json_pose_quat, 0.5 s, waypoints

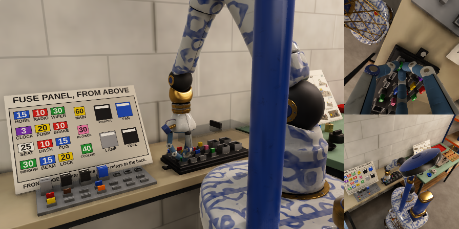R 388 137 48, 0 -1 -100, 98 20 0, 5, tips 0 -13 147, 6 6 145, -8 6 145. Base. Camera -384 394 376, 94 -27 -22, -29 -96 -3
{"arm": {"position": [0.388, 0.137, 0.048], "rotation": [0.001, 0.634, 0.773, -0.003], "gripper": 0.005, "thumb": [0.000, -0.013, 0.147], "index": [0.006, 0.006, 0.145], "middle": [-0.008, 0.006, 0.145]}, "base": [0.000, 0.000, 0.000]}

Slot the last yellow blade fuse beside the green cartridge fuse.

{"arm": {"position": [0.372, 0.197, 0.083], "gripper": 0.024, "thumb": [0.000, -0.021, 0.145], "index": [0.017, 0.010, 0.146], "middle": [-0.017, 0.010, 0.146]}}
